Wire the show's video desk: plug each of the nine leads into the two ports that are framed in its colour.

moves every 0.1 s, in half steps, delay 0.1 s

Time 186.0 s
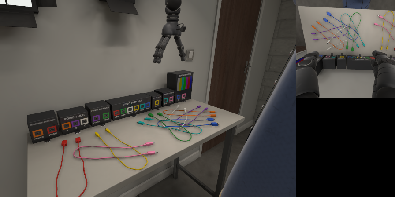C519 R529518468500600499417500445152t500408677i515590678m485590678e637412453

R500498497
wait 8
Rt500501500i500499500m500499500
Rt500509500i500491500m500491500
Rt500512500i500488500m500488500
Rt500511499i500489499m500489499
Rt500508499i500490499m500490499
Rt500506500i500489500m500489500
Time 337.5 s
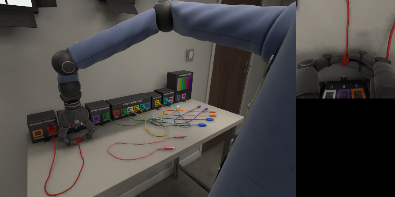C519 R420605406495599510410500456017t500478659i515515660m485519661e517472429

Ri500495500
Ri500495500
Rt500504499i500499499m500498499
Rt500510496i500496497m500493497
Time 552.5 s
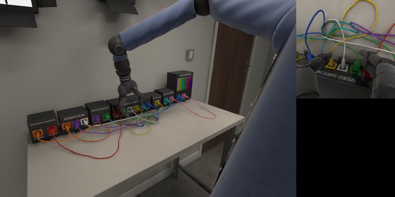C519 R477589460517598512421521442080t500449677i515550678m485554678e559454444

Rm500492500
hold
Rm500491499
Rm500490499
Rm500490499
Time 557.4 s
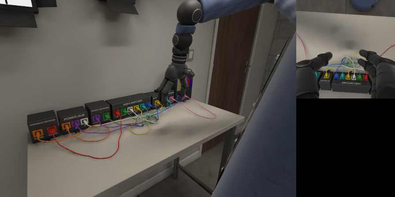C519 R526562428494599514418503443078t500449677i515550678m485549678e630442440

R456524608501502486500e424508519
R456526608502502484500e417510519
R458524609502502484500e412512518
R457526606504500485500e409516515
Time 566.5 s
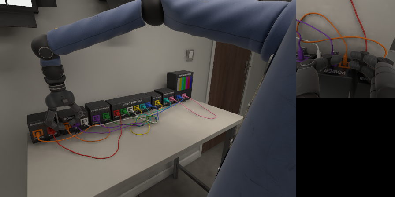C519 R405591416503600505421505438019t500478658i515520660m485520660e506467418

R501498498
hold
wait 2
R498506499
R499516502
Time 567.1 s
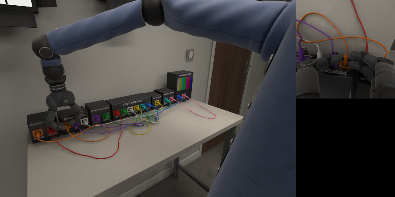C519 R405591416503600505421505438019t500478658i515520660m485520660e506467418

R499520502
R497518500498500499500
hold
R500506497t500504501i500496500m500497501
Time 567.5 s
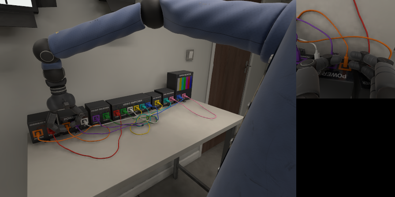C519 R405594417503600504421505439018t500479658i515520660m485519659e505469419

R500506497501500498500t500505501i500495500m500496501
Ri500495500m500496501
Rt500504501i500495500m500499500
Rt500504500i500495500m500501500
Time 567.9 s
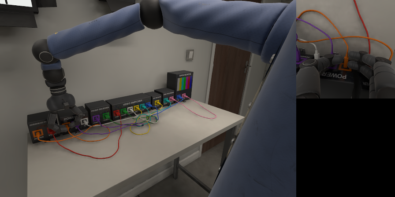C519 R405595417504600505421506439011t500482659i515516660m485516660e504470418

Rt500504500i500495500
Rt500505500i500495500
Ri500500499
Rt500503498i500497498m500497499
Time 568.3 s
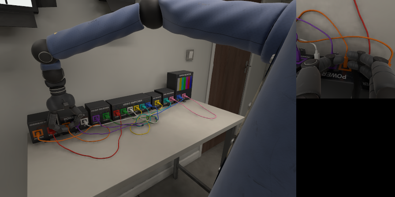C519 R405595417504600505421506439005t500486659i515511661m485516660e504470418

hold
Ri500495498m500496499
Rt500503498m500497499
hold
R500502497t500504498
hold
Rt500505498i500495498m500497499
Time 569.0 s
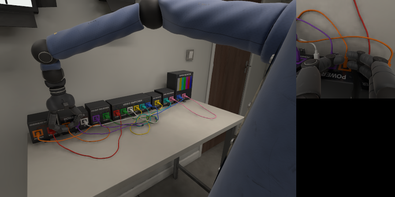C519 R405595417504600505421506439004t500486658i515511660m485514660e504470418

hold
Rt500506497i500494497m500496498
R496502502500500503500
R495502506503500505500
R493500509t500508496i500493496m500495497
R490500513503500505500
R490498513
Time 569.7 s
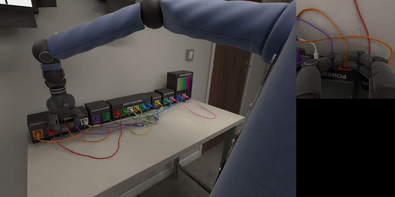C519 R404595417503600507421506439003t500486658i515511660m485514659e505470418

R491498511t500509495i500491496m500494498
R491502511
R493504509t500510494i500491495m500493497
R496504505
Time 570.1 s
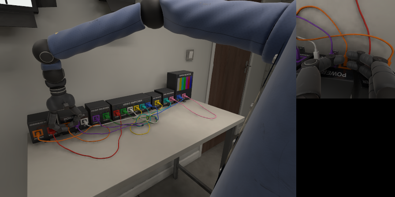C519 R404595418501600508421506439003t500486658i515511661m485513659e505470418

R500504497500500500500e498502499
Rt500511493i500490494m500492496e497502498
R500502497
Rt500512493i500489494
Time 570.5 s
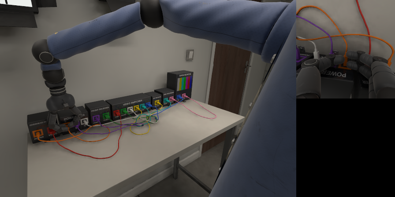C519 R404595418502600508421506439003t500486658i515511660m485513659e505469418

hold
Rt500510494i500491495m500493496
Rt500503498i500497498m500498499
Rt500499500i500501500m500501500
Rt500498500i500502500m500502500
Rt500496500i500504500m500504500
Rt500495500i500505500m500505500
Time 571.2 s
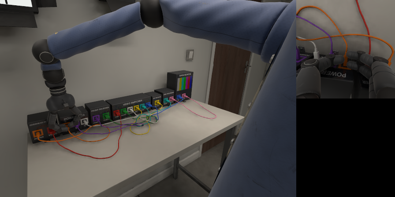C519 R404595418502600508421506439005t500486658i515511660m485514659e505469418

Rt500494501i500506500m500507501
Rt500494502m500508502
hold
R500502497t500495502m500508503
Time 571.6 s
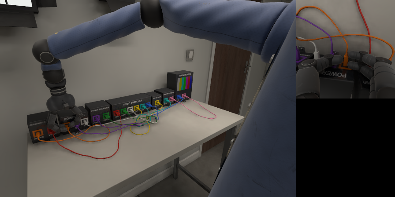C519 R404595418502600508421506439013t500481657i515518660m485517658e505469418

R500500497t500493502i500503500m500511503
R502482491t500492503m500512503
R510462480m500512503
R531448453t500498501m500506501
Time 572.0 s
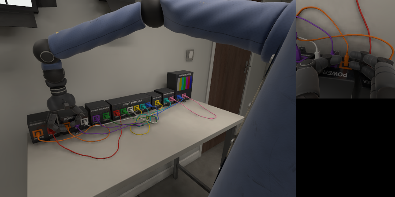C519 R405594418501600508421506439023t500476659i515520660m485523660e506468418

R556442432t500498499i500505500m500501499e544454519
R580444421500500503500t500491500i500512500m500505499e557450527
R597450421502500504500t500492500m500504499e568454533
R605454422502500504500t500494499e572460534
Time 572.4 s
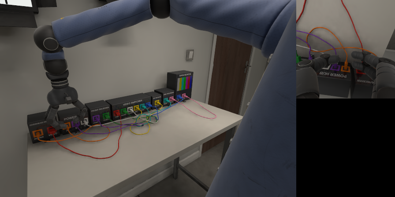C519 R415583406500600509421505439034t500471659i515526661m485530661e515458422

R606456426500500503500t500498499e571464530
R605458425500500503500e564468525
R605456425500500503500e562462518
R605456425502500501500
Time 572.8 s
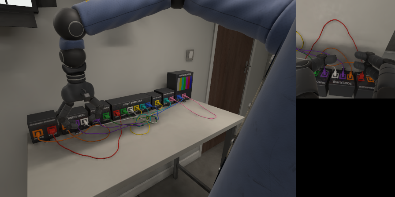C519 R437574391495599511421503439045t500465658i515533661m485533660e530449429

R606454423503500502500
R605456425502498504500
R602458428e551456500
R589464438500500500500e543430478
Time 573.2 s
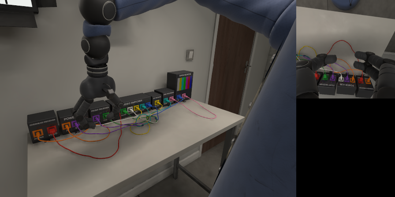C519 R459564375491599513421501438045t500465658i515533661m485533660e542441431

R574468444502500501500e533428470
R553476458e526456483
R538484471
R518492486
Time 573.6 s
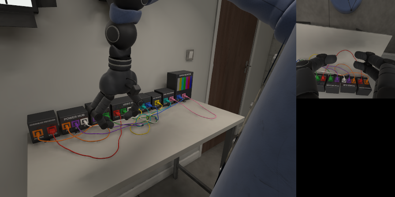C519 R475558365489598514421500438045t500465658i515533661m485533660e549427426

hold
R500498497
hold
hold
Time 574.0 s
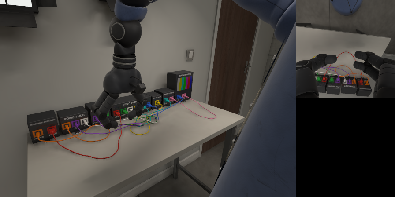C519 R477557363490599514421500438045t500465658i515533661m485533660e550426426

hold
R498498496
R499498494
R499498494
hold
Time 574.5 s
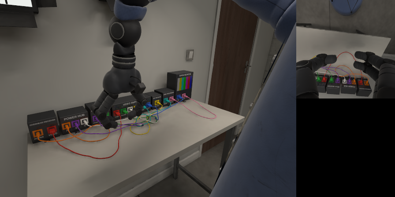C519 R477557363490599514421500438045t500465658i515533661m485533660e550426425

hold
Rt500498503i500502502m500502502
Rt500487513i500515512m500515512
Rt500472518i500535518m500535518
Rt500457515i500543515m500543515
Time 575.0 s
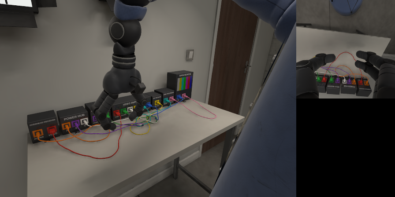C519 R477557363490599514421500438064t500456668i515543669m485543669e550426425

Rt500462506i500535506m500535506
Rt500475499i500518500
Rt500487497i500511498m500511498
hold
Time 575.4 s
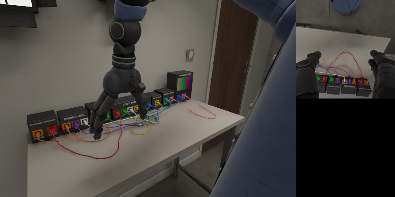C519 R477557363490599514421500438150t500412678i515585679m485585679e549426425

Rm500504499
Rt500499500
R492500504t500511500i500492500m500491500
R480502515t500513500i500488500m500487500
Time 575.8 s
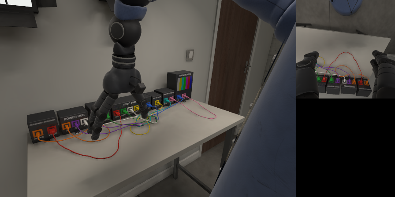C519 R477557363490599514421500438152t500408676i515590678m485590678e549426425

R470506522500502500500t500511500i500489500m500489500
R465506526t500508500i500490500m500489500
R463506527t500507500i500490500m500489500e498514509
R465506528500500500500t500506500i500490500m500489500e498512509
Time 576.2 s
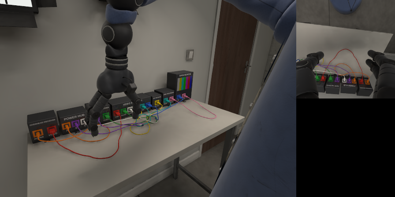C519 R471559368490599513421500439127t500424677i515574679m485573678e548429427

R466506527500502500500t500506500i500490500m500489500e497516510
R465506528t500507500i500490500m500489500e495516509
R465506528500500500500t500507500i500490500m500489500e495518509
R463506527500500500500t500508500i500489500m500488500e494516508
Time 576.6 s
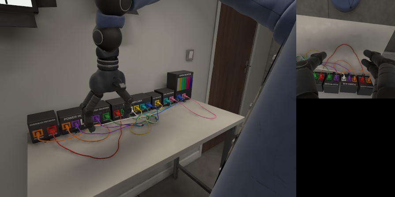C519 R464560375491599513420500439105t500432677i515561679m485559678e547432428

R463506527500502500500t500508500i500489500m500488500e492516507
R463506527500502500500t500509500i500489500m500488500e492514507
R465506528t500509500i500489500m500488500
R465506528500500500500t500509500i500488500m500488500
